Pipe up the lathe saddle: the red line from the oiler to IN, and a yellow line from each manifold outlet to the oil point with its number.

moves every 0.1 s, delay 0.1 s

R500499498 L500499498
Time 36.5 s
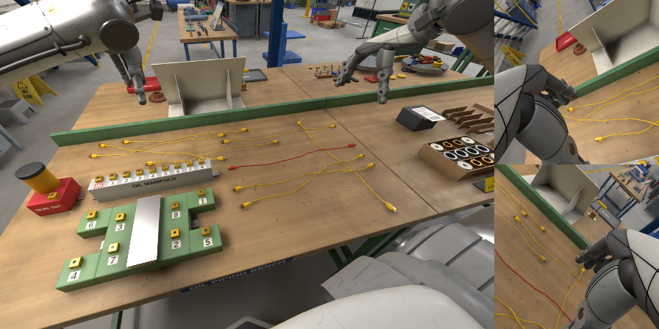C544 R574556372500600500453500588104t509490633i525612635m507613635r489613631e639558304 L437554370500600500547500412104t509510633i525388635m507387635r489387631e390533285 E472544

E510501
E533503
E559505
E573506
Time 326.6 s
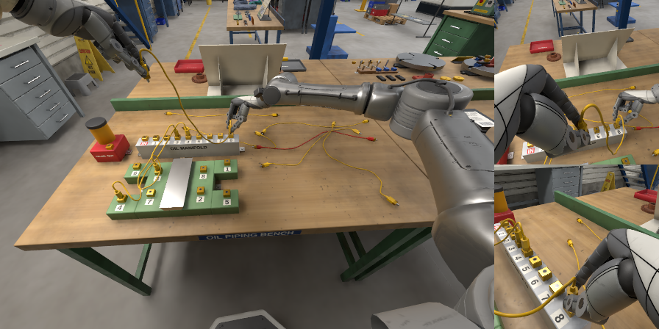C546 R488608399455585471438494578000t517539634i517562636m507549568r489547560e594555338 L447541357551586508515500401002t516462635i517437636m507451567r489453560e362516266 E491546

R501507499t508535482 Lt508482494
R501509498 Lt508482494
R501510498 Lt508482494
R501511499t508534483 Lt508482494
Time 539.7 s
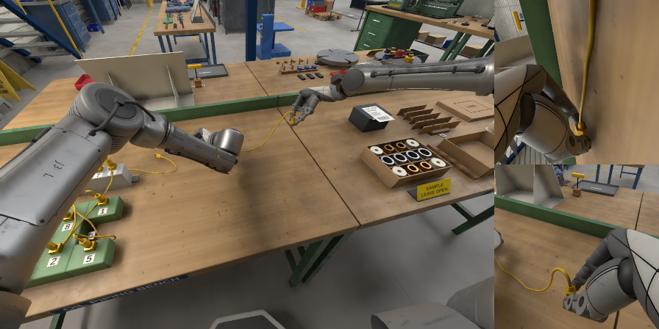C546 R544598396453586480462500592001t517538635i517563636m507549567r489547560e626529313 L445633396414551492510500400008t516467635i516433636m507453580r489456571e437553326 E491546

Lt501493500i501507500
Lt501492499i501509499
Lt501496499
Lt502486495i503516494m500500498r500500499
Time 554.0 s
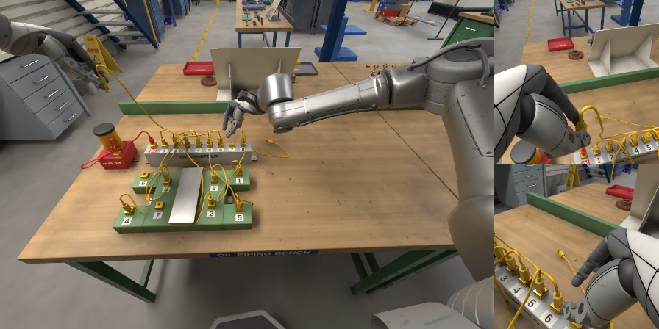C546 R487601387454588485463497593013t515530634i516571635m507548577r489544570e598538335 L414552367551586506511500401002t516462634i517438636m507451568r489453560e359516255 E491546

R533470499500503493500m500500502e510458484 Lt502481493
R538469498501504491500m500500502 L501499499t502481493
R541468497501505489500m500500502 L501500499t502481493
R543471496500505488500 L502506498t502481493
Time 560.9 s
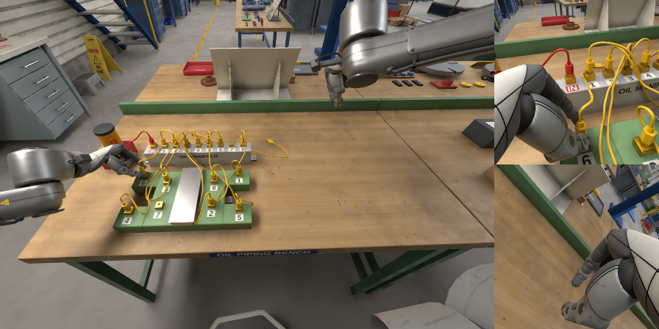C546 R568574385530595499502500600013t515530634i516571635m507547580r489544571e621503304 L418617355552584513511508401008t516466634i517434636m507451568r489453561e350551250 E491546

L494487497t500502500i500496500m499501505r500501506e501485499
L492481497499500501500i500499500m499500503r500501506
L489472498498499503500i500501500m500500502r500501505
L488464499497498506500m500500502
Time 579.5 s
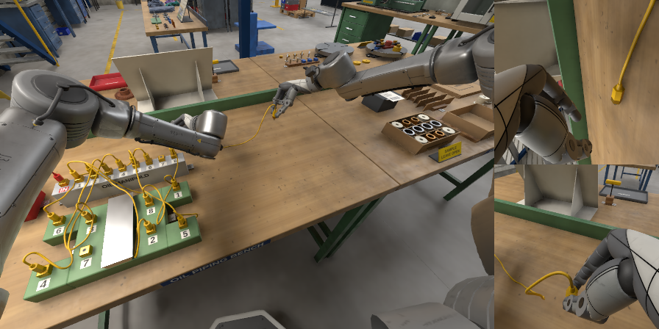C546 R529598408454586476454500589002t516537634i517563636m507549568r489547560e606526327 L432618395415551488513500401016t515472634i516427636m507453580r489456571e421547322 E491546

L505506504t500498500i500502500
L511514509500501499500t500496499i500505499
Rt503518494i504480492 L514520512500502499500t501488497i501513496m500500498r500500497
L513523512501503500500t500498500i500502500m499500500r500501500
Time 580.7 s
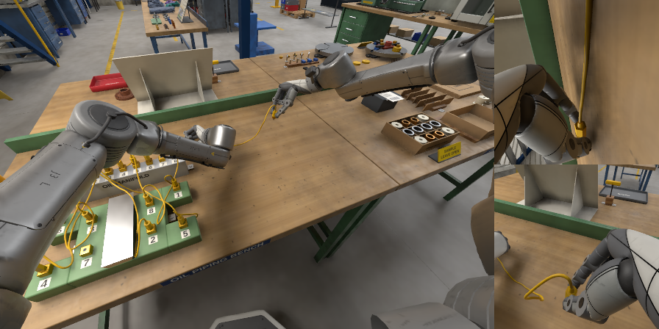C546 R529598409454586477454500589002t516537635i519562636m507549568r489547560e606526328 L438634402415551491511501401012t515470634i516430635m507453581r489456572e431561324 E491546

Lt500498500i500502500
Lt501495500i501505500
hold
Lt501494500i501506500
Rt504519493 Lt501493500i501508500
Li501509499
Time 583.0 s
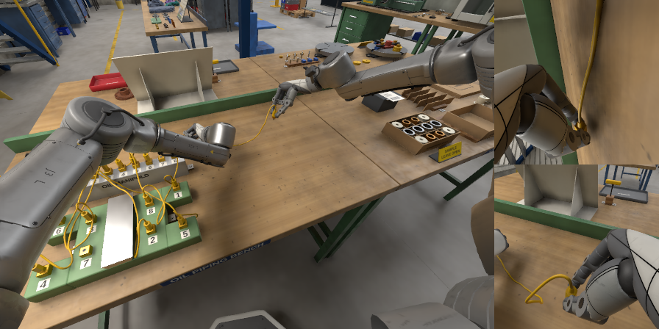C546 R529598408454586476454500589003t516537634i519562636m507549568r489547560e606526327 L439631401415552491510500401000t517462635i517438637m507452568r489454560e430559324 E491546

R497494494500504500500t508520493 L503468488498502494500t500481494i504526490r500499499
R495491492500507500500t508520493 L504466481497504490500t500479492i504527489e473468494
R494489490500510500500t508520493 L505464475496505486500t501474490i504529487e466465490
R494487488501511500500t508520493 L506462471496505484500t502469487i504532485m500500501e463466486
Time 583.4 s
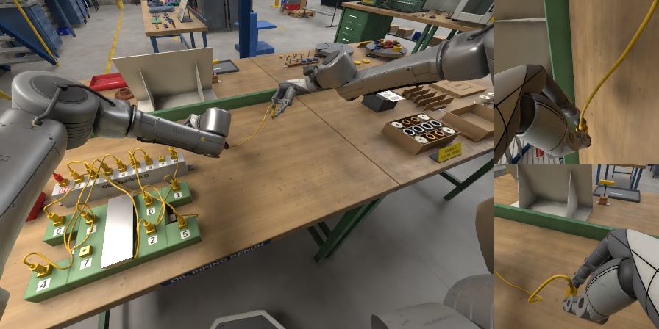C546 R527596406452586480461500592003t516537634i519562636m507549568r489547560e607523325 L441618395421562494505496400003t516464635i519440637m507451567r489453559e421547322 E491546

R494487488500511500500t508520493 L506463470495505483500t502465485i505535482r500500501e463470483
R493487488500511499500t509520493 L507463470495505483500t503462483i507538480e465472481
R493488489500511499500t509520493 L507464470495506483500t504459480i509541476e466476479
R493488489500510500500t509522492i501479491 L506465471495506483500t504459480i508541476e468479478
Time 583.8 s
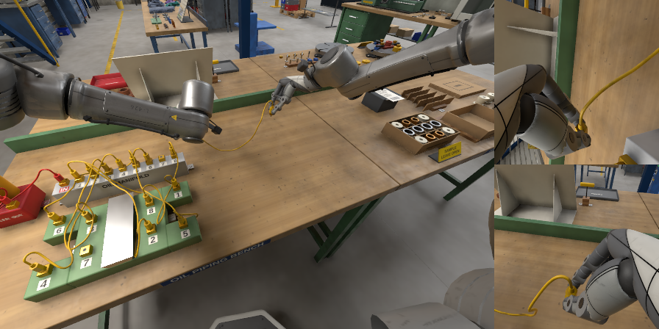C546 R525590402450586489477500597002t516537634i519562636m507549568r489547560e607512322 L445603383438578496495490401002t516464635i518440637m507451568r489453560e404532315 E491546

R493488489500510500500t509520493i501481492 L506466472495505483500t503459480
R493488489500511499500t509520493i503482493 L506466472495505483500t503459480
R492487488500511500500t509521492i503480492 L506465471495505483500t503459480
R492486488500511500500t510525490i505476490e490481493 L506464470495506483500t503459480
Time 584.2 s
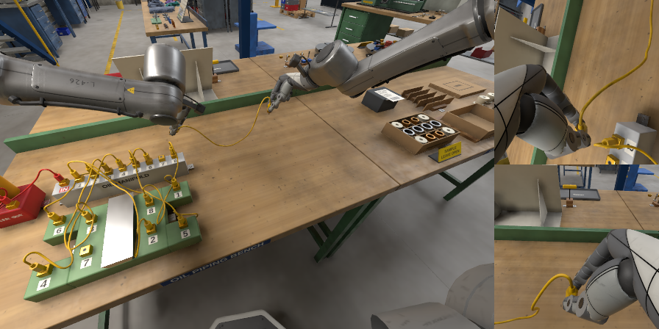C546 R522586398448586497493500600002t516537634i517562636m507549568r489547560e602501318 L449589371459591495483487402002t516464635i517440637m507451568r489453560e390524304 E491546

R493488488500511499500t509519493i503482493e493486494 L507464470495506482500t503459480
R496491487500511499500t509523492i504478491e492487495 L507465470494506482500t503459480
R494489488500511500500t509526490i505474489e491488496 L507465471494506483500t503459480
R493488489500511500500t509518494i503481493r500500499e492490496 L507466472495506483500t502459480
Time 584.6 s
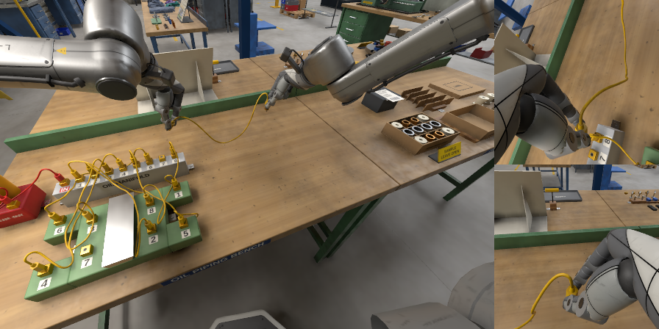C546 R520581394448585506510500599002t516538634i517563636m507549568r489547560e600493314 L453575358482598491470486405002t516464635i517440637m507451568r489453560e379518292 E491546

R493488490500510499500t509520493i504479492e492492497 L506468473496505484500t502459480
R494489490500510499500t509519494i503480493e492493498 L506470475496505485500t502459480
R495490491500509500500t509522492i504477491e492493499 L506473478496505486500t502459480
R497494493500506500500t509521493i504478492e494496501 L504480483496504489500t502459480
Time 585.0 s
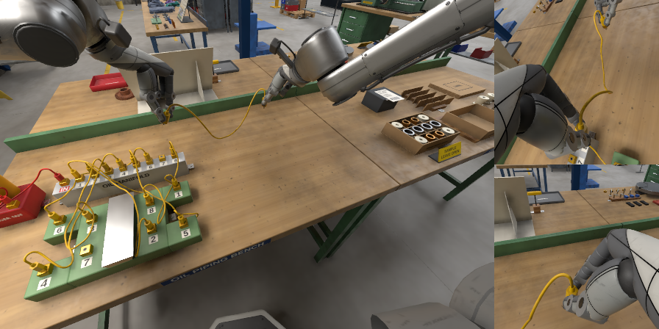C546 R517576391450586513525500597002t516538634i517563636m507549568r489547559e598489312 L457561347504599486460489409002t516464635i517440637m507451568r489453560e371515281 E491546

R498496496500504500500t509518494i503481493e497500502 L503487489497502493500t502459480
R499498497t509518494i503480492e498501502 L502493495t501462483i507539479
Rt509518494r500500501e498501502 Lt500470488i506531485m500500499r500500499
Rt509518494 Lt498478492i504523490
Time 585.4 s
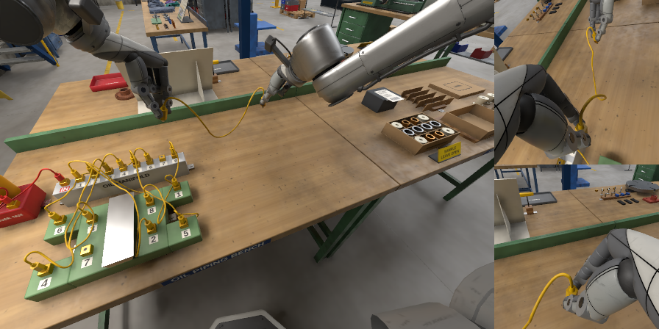C546 R516575389451586516530500595002t516538634i517563636m507549568r489547559e597488312 L458557343512598483457490410002t516464635i518440637m507451568r489453560e369514277 E491546

Rt509518494 Lt498478492i504523491
Rt509518494i503481493 Lt498478492i504523491
Rt509518494 Lt498478493
R501499500t509518494 L501500499t497478493m500500501r500500501
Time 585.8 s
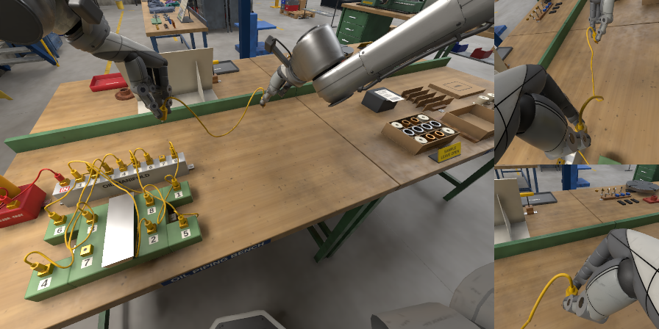C546 R516575389451586516530500595002t516538634i517563636m507549568r489547560e597488312 L458557343512598483457490410002t516464635i518440637m507451567r489453559e369514277 E491546

Rt509518494 L502500499t498478493
R501499499t509518494 Lt498477492i502522491
Rt509518494 Lt498477492
Rt509518494 Lt497477492
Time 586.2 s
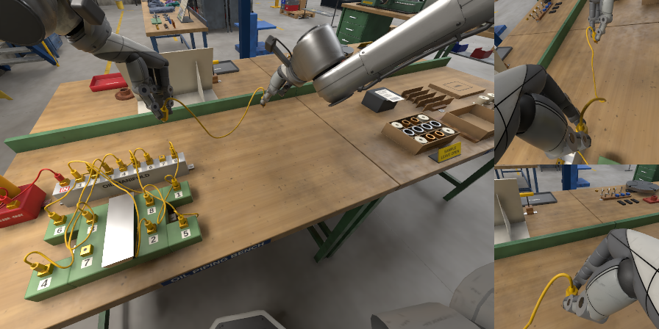C546 R517575389451586516530500595002t516538634i517563636m507549568r489547560e597488312 L458557343512598483457490410003t516465635i518440637m507451568r489453560e369514277 E491546

Rt509518494 Lt497477492
Rt509518494 Lt498477492
Rt509518494 Lt498477492
Rt509518494 Lt497477492 B499501504
Rt509518494 Lt497477492 B496505516
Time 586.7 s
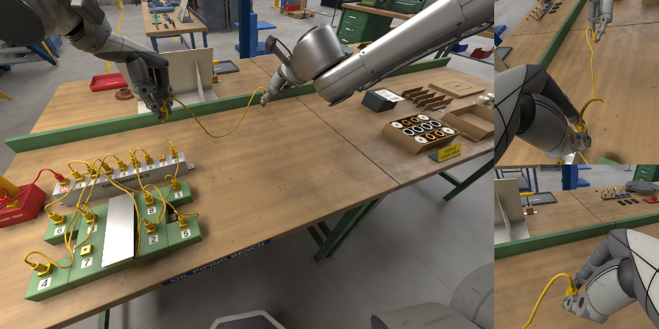C546 R517575389451586516530500595002t516538634i517563636m507549568r489547560e597488312 L458557343512598483457490410003t516465635i517440637m507451568r489453560e369514277 E491546

R500499498t509518494 Lt497477492 B493510532
Rt509518494 Lt497477492 B489515547
Rt509518494 Lt497477492 B486518558
Rt509518494 Lt497477492 B484520565
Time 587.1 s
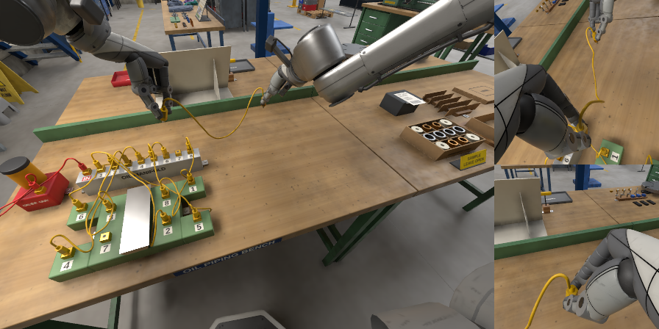C546 R516575389450585515530500595002t516538634i517563636m507549568r489547560e596488311 L458557343511598483457489410003t516465635i517440637m507451568r489453560e367514276 E491546

Rt509518494 Lt497477492 B483521568
Rt509518494 Lt497477492 B484520565
Rt509518494 Lt497477492 B486517557
Rt509518494 Lt496477492 B489514546
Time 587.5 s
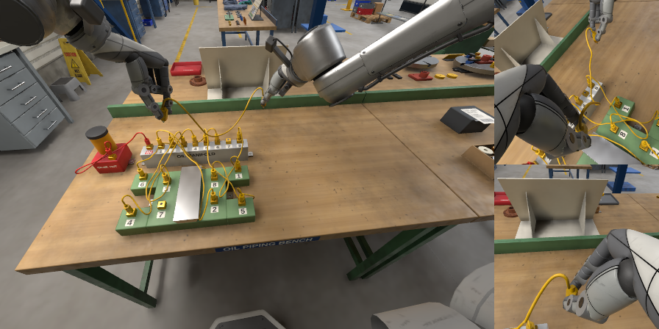C546 R517575389451586516530500595002t516538634i517563636m507549568r489547560e598488312 L458557343512598483457490410003t516465635i517440637m507451568r489453560e369514277 E491546

Rt509518494 Lt496477492 B493509531
Rt509518494 Lt496477492 B497504514
Rt509518494 Lt496477492
Rt509518494 Lt496477492
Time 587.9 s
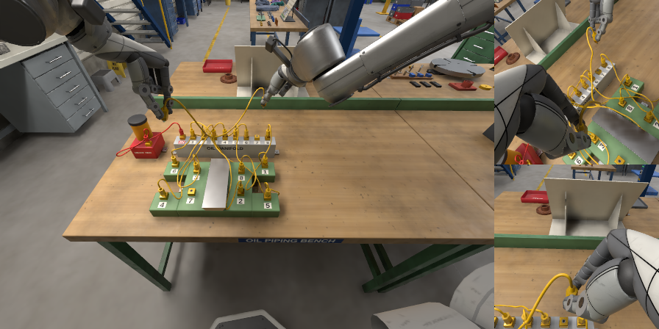C545 R517575390451586516530500595002t516538634i517563636m507549568r489547560e598488312 L459557344512598483457490410003t516465635i517440637m507451568r489453560e370514278 E491546

Rt509518494 Lt496477492
Rt509518494 Lt496477492
Rt508518494 Lt496477492
Rt508518494i503480492 Lt495477492
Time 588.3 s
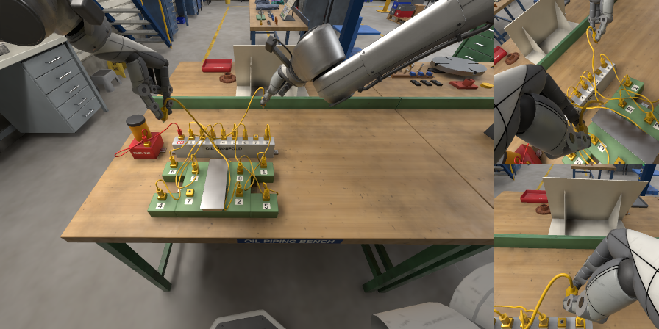C546 R517575389451586515530500595002t516538634i517563636m507549568r489547560e597488311 L458557343512598483457490410003t516465635i517440637m507451568r489453560e368514277 E491546

Rt508518494 Lt495477492
Rt508518494 Lt495477492
Rt508518494 L501499499t495477492
Rt508518494 Lt495477492
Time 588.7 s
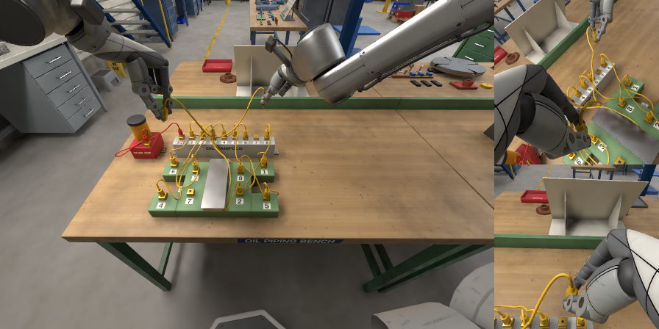C546 R517575389451586516530500595002t516538634i517563636m507549568r489547560e597488312 L458557344512598483457490410003t516465635i517440637m507451568r489453560e369514277 E491546

Rt508518494 Lt495477492
Rt508518494 Lt495477492
Rt508518494 Lt495477492
Rt508518494 Lt495477492
R501503499500502500500t508518494 L500500499500501498500t495477492
R501508498500504500500t508518494e500510509 L500500499499502496500t495477492
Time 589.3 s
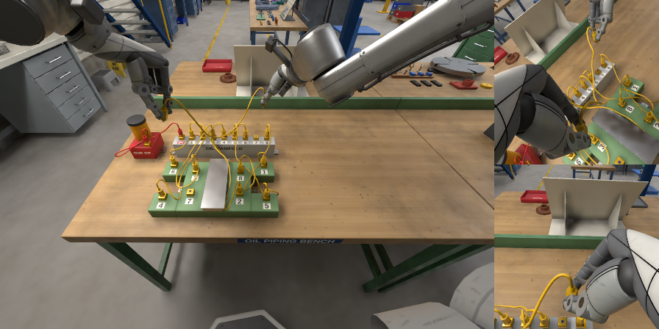C546 R517575389451586516531500595002t516538634i517563636m507549568r489547560e597488312 L458557344512598483456490411003t516465635i517440637m507451568r489453560e369514277 E491546

R500517498500508500500t508518494e502520516 L499500500498503493500t495477492
R501525498500512500500t508518494e501528522 L500500501497504489500t495477492
R502530498500515500500t508518494e498533525 L500501501496505487500t495477492
R501532498500516500500t508518494e496536526 L500501500496506486500t495477492
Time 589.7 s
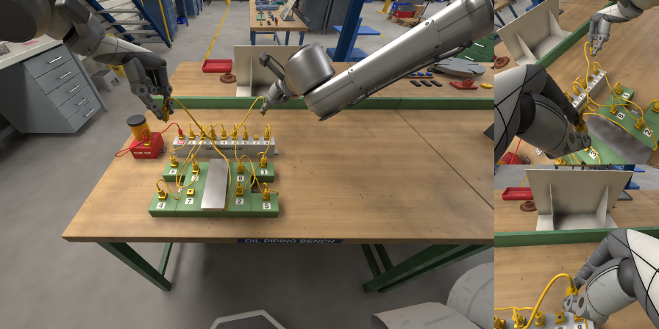C546 R517584389454586522544500590002t516538634i517563636m507549568r489547560e598495317 L458558344523595479451493413003t516465635i517440637m507451568r489453560e367517276 E491546

R501531497501515500500t508518494e494538525 L499501500497505486500t495477492
R501529497501514500500t508520493i504479491e494537523 L499500500497505487500t495475491i504524490
R501521498500511500500t508518494i503480492e494529517 L500500500498504491500t495475491
R501513498500507500500t508518494e495520511 L501500500498502494500t495477491i503522491
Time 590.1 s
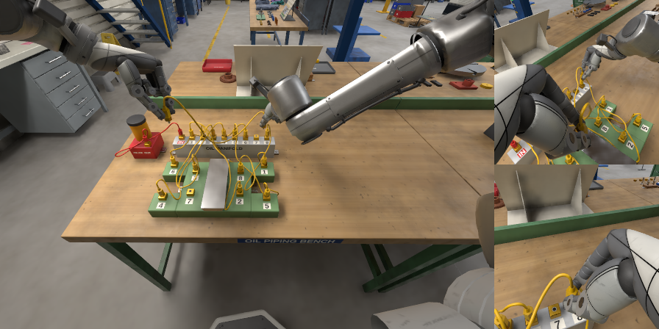C546 R518597389460586532562500578002t516538634i517563636m507549568r489547560e597511327 L459558344539588472443499418003t516465635i518440637m507451568r489453560e364523274 E491546

R501506498t508518494 L502500499499501497500t495477491
R501501499500501500500t508518494 L501499498t495477492i500520492
Rt508518494 Lt495477492i495517493
Rt508518494 Lt496477492i496519492
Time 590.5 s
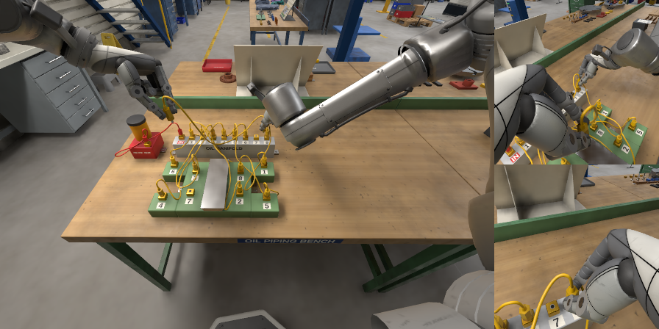C546 R518599389461586534566500575002t516538634i517563636m507549568r489547560e596515330 L459558344542586470442500419003t516464635i522440637m507451568r489453560e363525274 E491546

Rt508518494 Lt496478492i502522491
Rt508518494 Lt496478493i504523491
Rt508518494 Lt496478493
Rt508518494 Lt496478492
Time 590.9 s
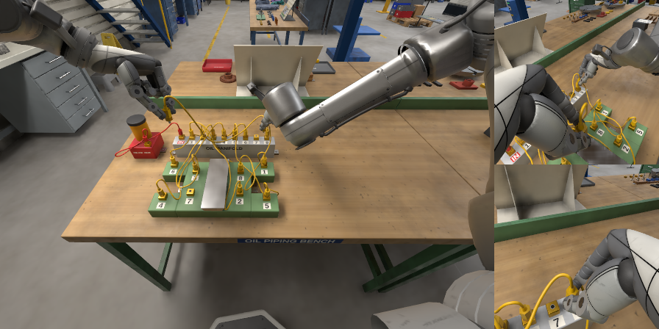C546 R518599389461586534566500575002t516538634i517563636m507549568r489547560e595515330 L459558344542586470442500418003t516464635i519440637m507451568r489453560e363525274 E491546

Rt508518494 Lt496477492i501521491
Rt508518494 Lt496477492i500521492
Rt508518494 Lt496478492i499520492
Rt508518494 Lt496478492i495518492
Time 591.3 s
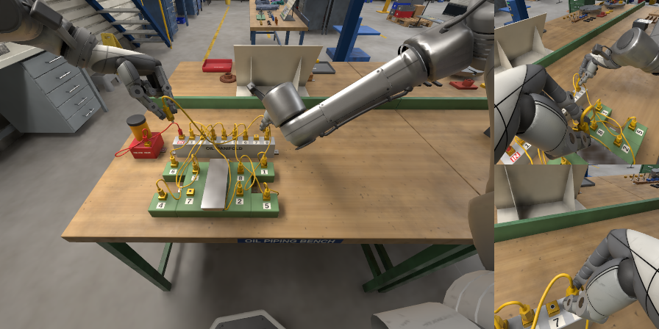C546 R518599389461586534566500575002t516538634i517563636m507549568r489547560e596515330 L459558344542586470442500418001t516463635i528442637m507451568r489453560e363525274 E491546

Rt508518494 L501499499t497478493i493517493
Rt508518494 Lt497479493i498521492
Rt508518494 Lt497479493i502523491
Rt508518494 Lt497480493i504525491
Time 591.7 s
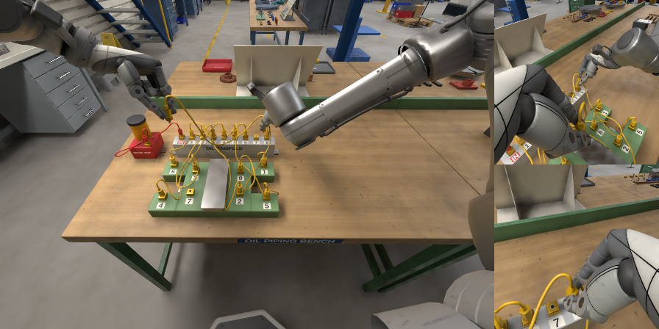C546 R518599389461586534566500575002t516538634i517563636m507549568r489547560e595515330 L459558344542586470442500418002t516463635i517439637m507451568r489453560e363525274 E491546

Rt508518494 Lt497479493i503524491
Rt508518494 Lt497479492i499522491
Rt508518494 Lt498475491i499518492
Rt508518494 Lt499473490i496513494
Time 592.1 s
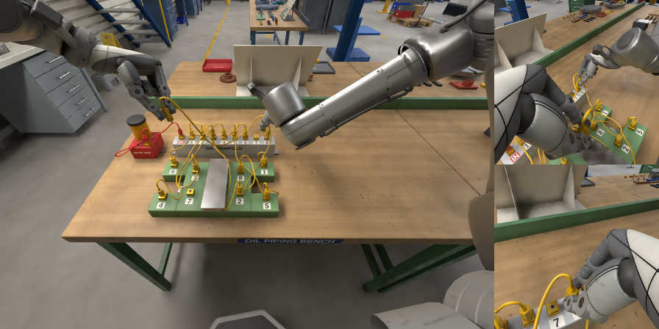C546 R518599389461586534566500575002t516538634i517563636m507549568r489547560e596515330 L459558344542586470442500418002t516467636i527446636m507451568r489453560e363525274 E491546

Rt508518494 Lt499473491
Rt508518494 Lt499477492i503521491
Rt508518494 Lt498480493i502524491
Rt508518494 Lt498480493i503524491
